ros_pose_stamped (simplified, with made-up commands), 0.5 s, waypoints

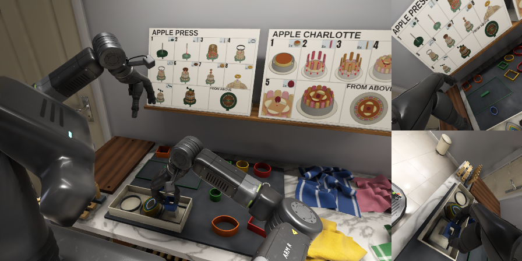R 426 27 946, 15 -15 -98, 1 99 -15, 30, tips 15 24 124, 23 69 125, 6 69 125, -10 43 56, -22 41 51. L 554 152 1205, 0 0 -100, -100 0 0, 96, tips 15 12 123, 23 -106 124, 6 -106 125, -10 -40 66, -21 -39 60. Base. Camera -76 -231 1505, 83 27 -48, 30 -95 -2
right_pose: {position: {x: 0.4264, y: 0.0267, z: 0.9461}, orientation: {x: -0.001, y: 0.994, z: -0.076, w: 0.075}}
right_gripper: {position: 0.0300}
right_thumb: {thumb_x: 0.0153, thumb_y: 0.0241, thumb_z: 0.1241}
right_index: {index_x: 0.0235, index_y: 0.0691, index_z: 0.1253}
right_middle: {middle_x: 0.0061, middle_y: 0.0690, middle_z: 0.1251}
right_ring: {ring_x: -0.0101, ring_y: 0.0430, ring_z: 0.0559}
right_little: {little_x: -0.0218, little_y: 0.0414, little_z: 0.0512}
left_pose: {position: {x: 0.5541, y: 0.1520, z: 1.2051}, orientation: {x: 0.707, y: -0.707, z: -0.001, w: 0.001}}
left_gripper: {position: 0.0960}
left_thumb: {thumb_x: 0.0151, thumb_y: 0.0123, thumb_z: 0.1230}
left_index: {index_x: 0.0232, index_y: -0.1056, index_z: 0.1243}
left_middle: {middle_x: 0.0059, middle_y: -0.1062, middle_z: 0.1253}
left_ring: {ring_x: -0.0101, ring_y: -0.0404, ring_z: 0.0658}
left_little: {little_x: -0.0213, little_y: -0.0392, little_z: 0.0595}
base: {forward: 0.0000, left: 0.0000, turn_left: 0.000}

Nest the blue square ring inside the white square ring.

right_pose: {position: {x: 0.4265, y: 0.0250, z: 0.9460}, orientation: {x: -0.001, y: 0.994, z: -0.076, w: 0.075}}
right_gripper: {position: 0.0154}
right_thumb: {thumb_x: 0.0171, thumb_y: 0.0411, thumb_z: 0.1200}
right_index: {index_x: 0.0225, index_y: 0.0606, index_z: 0.1234}
right_middle: {middle_x: 0.0054, middle_y: 0.0605, middle_z: 0.1223}
right_ring: {ring_x: -0.0102, ring_y: 0.0433, ring_z: 0.0556}
right_little: {little_x: -0.0211, little_y: 0.0405, little_z: 0.0521}
left_thumb: {thumb_x: 0.0151, thumb_y: 0.0120, thumb_z: 0.1231}
left_index: {index_x: 0.0231, index_y: -0.1057, index_z: 0.1242}
left_ring: {ring_x: -0.0104, ring_y: -0.0406, ring_z: 0.0661}
left_little: {little_x: -0.0210, little_y: -0.0393, little_z: 0.0595}
base: {forward: -0.0001, left: -0.0001, turn_left: 0.000}
